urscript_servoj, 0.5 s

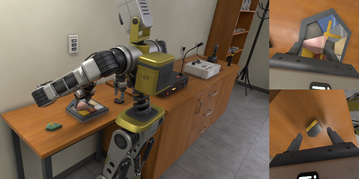R joints 69 56 -108 129 -122 72 16, 281 -193 849, 0 0 -100, -91 42 0, 81. L joints 48 35 -85 126 -151 91 82, 346 86 869, 37 -2 -93, -8 -100 -1, 70. Torso joints 473. Base. Camera -509 835 1502, 50 -76 -41, -80 -58 11
servoj([1.2118, 0.9712, -1.8783, 2.2551, -2.1364, 1.2568, 0.2733]) # right
rq_move(67) # right
servoj([0.8452, 0.6167, -1.4883, 2.1914, -2.6274, 1.5838, 1.4358]) # left
rq_move(94) # left
set_torso([0.473])
set_base([0.000, 0.000, 0.0000])

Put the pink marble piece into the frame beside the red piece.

servoj([1.1802, 0.9566, -1.8892, 2.2267, -2.1706, 1.2342, 0.2777]) # right
servoj([0.8131, 0.6182, -1.5125, 2.1540, -2.6736, 1.5378, 1.4344]) # left
rq_move(118) # left
